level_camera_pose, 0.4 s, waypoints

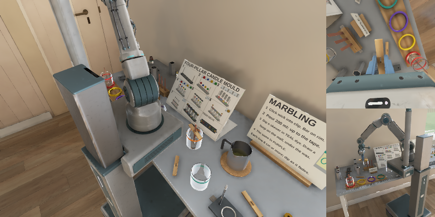R -208 550 1094, 1 100 0, -98 1 -18, 18. Base. Camera 784, -2 65 76, 100 2 0
R448637523501600500402501482018 B500500500

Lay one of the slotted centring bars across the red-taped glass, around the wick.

R412642536501600501410501456011
